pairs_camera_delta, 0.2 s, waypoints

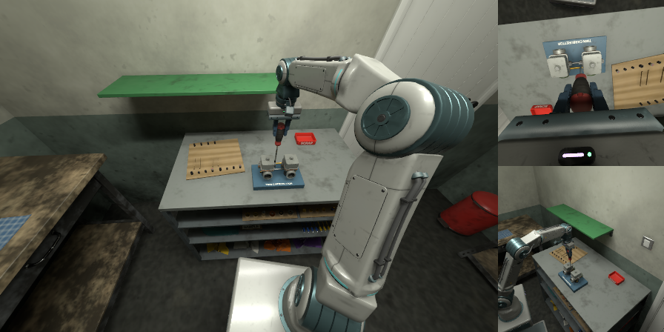R 123 -133 660, 0 65 76, -100 4 -4, 31. Camera 671, 0 -69 -72

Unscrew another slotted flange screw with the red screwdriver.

position x=+0 y=+2 z=+1 rotation rx=+0.1 ry=-0.1 rz=+0.0 grip=-9
